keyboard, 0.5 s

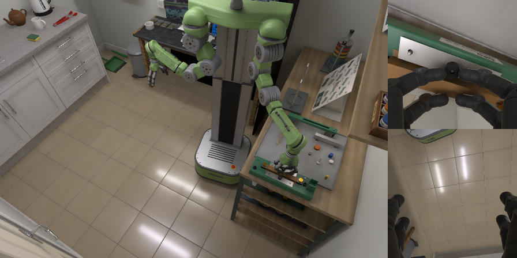R -296 1198 1408, 0 100 0, -61 0 -79, 126, tips 18 -74 147, 18 74 147, -18 74 147, -18 -74 147. L 452 1269 683, -2 99 -12, 98 0 -18, 14, tips 19 14 132, 18 -16 132, -18 -12 130, -18 12 130. Base. Camera 1341, -3 79 62, 100 4 0

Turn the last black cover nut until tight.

L> d17 f1 w9 q63 x6 index 0 1 -1
